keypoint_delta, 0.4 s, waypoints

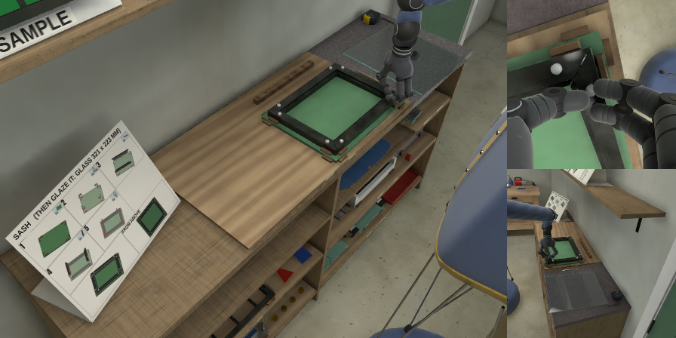R 469 1063 1347, 0 100 0, 46 0 -89, 1, tips 0 -14 158, 15 11 160, -15 9 160. Base. Camera 1124, 0 73 69, 100 0 0

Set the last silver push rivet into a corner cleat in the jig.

R501505500502501496497501504t500502499i500497499m500500500 B500500500
